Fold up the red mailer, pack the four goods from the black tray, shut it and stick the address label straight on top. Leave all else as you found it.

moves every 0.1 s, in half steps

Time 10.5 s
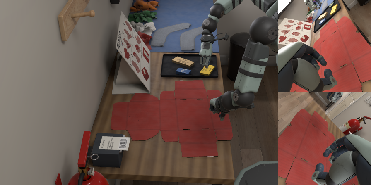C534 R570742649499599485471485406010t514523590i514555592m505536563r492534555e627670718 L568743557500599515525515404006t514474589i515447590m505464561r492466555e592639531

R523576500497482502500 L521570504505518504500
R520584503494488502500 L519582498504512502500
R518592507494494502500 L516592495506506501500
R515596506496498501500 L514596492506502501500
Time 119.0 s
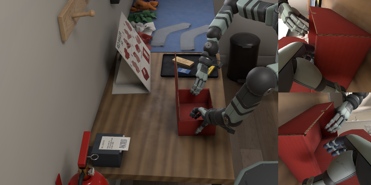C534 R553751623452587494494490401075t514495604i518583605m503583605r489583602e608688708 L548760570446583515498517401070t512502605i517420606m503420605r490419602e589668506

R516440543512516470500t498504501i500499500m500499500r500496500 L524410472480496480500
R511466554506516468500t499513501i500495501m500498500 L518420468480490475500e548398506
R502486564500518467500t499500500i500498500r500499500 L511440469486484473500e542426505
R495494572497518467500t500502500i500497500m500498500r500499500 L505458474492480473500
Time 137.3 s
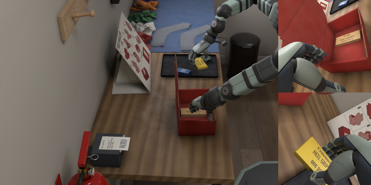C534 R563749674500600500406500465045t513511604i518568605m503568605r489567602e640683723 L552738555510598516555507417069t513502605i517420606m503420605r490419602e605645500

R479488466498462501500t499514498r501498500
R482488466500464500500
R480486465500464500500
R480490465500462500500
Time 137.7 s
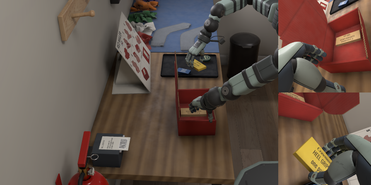C534 R558746667500600500420500440045t512511604i518568605m503568605r490568602e633682721 L552738555510598516555507417069t512502605i517420606m503420605r490419602e605645500

R479490463500462500500
R479490463500464500500
R479490463500464500500
R479490460500462500500
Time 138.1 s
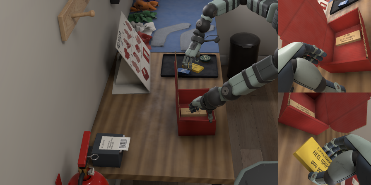C534 R553745659500600500440500420045t512510604i518568605m503568605r490568602e623680718 L552738555510598516555507417069t512502605i517420606m503420605r490419602e605645500

R482492453500464500500
R484494447501464502500
R488496439501462502500e442498464
R492498430500462500500
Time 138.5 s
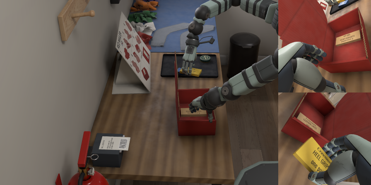C534 R550744646499600500465500407045t512510604i518568605m503568605r490568602e611679711 L552738555510598516555507417069t513502605i517420606m503420605r490419602e605645500

R495500425500464500500t501515498i499491499m501496499
R497498421500464500500
R499498417500466500500
R500500414500470500500
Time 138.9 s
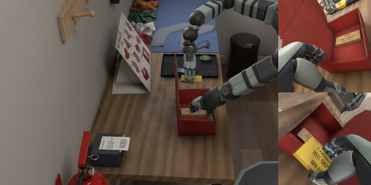C534 R549744629500600500490500401045t512511604i517568605m504568605r490568602e599677700 L552738555510598516555507417069t512502605i517420606m503420605r490419602e605645500

R498504413500480500500e450508438
R497506414500488500500
R498514416
R499516420
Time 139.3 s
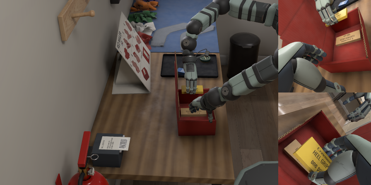C534 R548746610500600500498500400045t512511604i517568605m504568605r490568602e589678686 L552738555510598516555507417069t512502605i517420606m503420605r490419602e605645500

R502512450t502515498r500498500
R501502484
R501498502
hold
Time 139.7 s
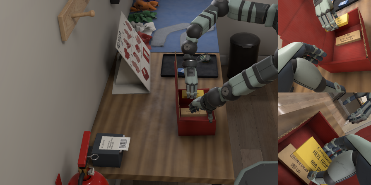C534 R548747606500600500498500400045t513511604i517568605m504568605r490567602e587679682 L552738555510598516555507417069t512502605i517420606m503420605r490419602e605645500

hold
hold
hold
R502498503
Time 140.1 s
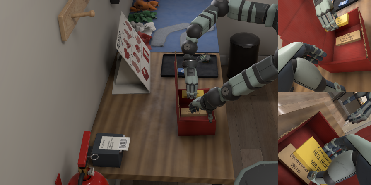C534 R548747606500600500498500400045t513511604i517568605m504568605r490567602e587679682 L552738555510598516555507417069t512502605i517420606m503420605r490419602e605645500

hold
hold
hold
R505532496
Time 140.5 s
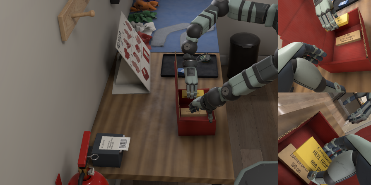C534 R548748606500600500498500400045t513511604i517568605m504568605r490567602e587679682 L552738555510598516555507417069t512502605i517420606m503420605r490419602e605645500

R507566492
R509580488e491548482
R507574490e495552484
R508556494t500514498i500491499m500497500
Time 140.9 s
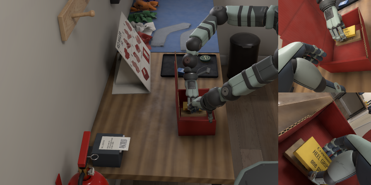C534 R549764604500600500498500400045t513511604i517568605m504568605r490567602e586688679 L552738555510598516555507417069t512502605i517420606m503420605r490419602e605645500

R504534499t500511499i500493500
Rt500504500i500498500m500499500r500499500
Rt500499500i499500500m500500499r500501500
Ri500501500m500501500
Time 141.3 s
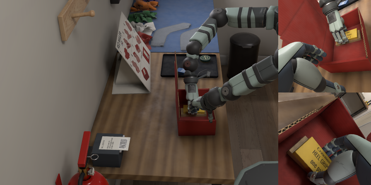C534 R549767604500600500498500400047t513509605i517569605m504569605r490568602e586691679 L552738555510598516555507417069t512502605i517420606m503420605r490419602e605645500

Rm500501500r500502500
Rt500499500i500501500m500502500
Rt500497500i500503500m500503500r500503500
Rt500493500i500507500m500506500r500508500
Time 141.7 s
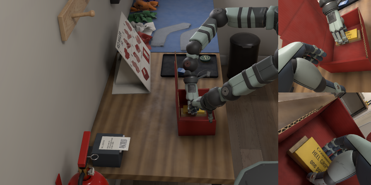C534 R549767604500600500498500400052t513507604i517571605m504571605r490570602e586691679 L552738555510598516555507417069t512502605i517420606m503420605r490419602e605645500

R503498500t500494500i500506500
Rt500496500m500504500
R503492500
R501454502
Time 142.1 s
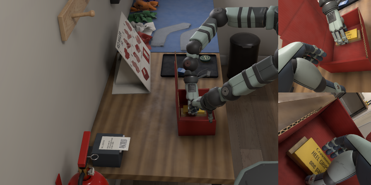C534 R550766604500600500498500400062t513502605i517576605m504576605r490577602e586690679 L552738555510598516555507417069t512502605i517420606m503420605r490419602e605645500

R501416502
R504410505t500501500
R506424511500502500500t500499500i500502500m500502500r500502500
R504452538500508500500t500495500i500505500m500506500r500505500e517480532
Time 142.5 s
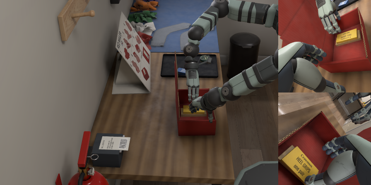C534 R550748605499600500497500400063t513502604i517577606m504577605r490578603e587680682 L552738555510598516555508417069t512502605i517420606m503420605r490419602e605645500

R504476568500514500500t500492500i500507500m500508500r500507500e528496556
R506490589500518500500e540500568
R507492601500520500500e549498571
R508492605500522500500e556500566
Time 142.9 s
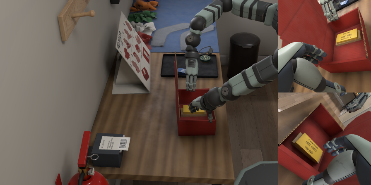C534 R550746625499600500482500402077t513494604i517584605m504584605r490584603e595679696 L552738555510598516555507417069t512502605i517420606m503420605r490419602e605645500

R508492605500522500500
R509492604500522500500
R511494605500522500500
R514496603500522500500
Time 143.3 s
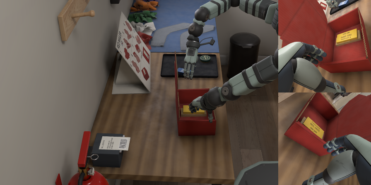C534 R552744648499600500466500406077t513494604i517584605m504584605r490584603e609679710 L552738555510598516555507417069t512502605i517420606m503420605r490419602e605645500

R521498603500520500500
R530502598500520500500
R538508595502518499500
R539512594502518499500
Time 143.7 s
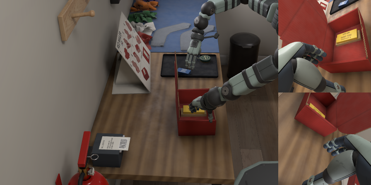C534 R558746669499600500453500412077t513494604i517584605m504584605r490584603e625680719 L552738555510598516555507417069t512502605i517420606m503420605r490419602e605645500

R539512594500518500500
R540514595500518500500
R542514594500518500500
R542516594500516500500
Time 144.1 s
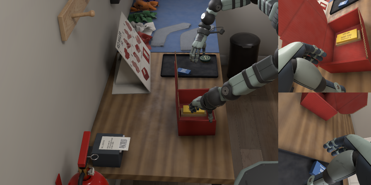C534 R566749690499600500441499419077t513494604i517584605m504584605r490584603e641683723 L552738555510598516555507417069t512502605i517420606m503420605r490419602e605645500

R542518594500516500500
R544520593502516499500
R544520593502516499500
R544520593500516500500
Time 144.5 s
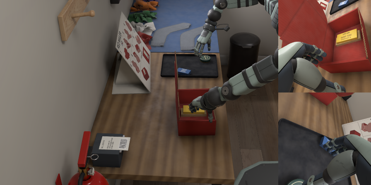C534 R575753711499600500432500427077t513494604i517584605m504584605r490584603e652685724 L552738555510598516555507417069t512502605i517420606m503420605r490419602e605645500

R542520587500516500500
R527512552
hold
R502498499
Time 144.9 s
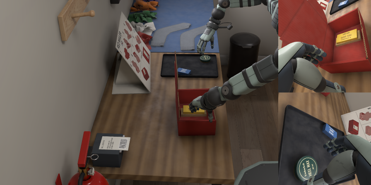C534 R579756721499600500428499430077t513494604i517584605m504584605r490584603e657686724 L552738555510598516555507417069t512502605i517420606m503420605r490419602e605645500

hold
R502504499
R500528500500502500500
R497552500
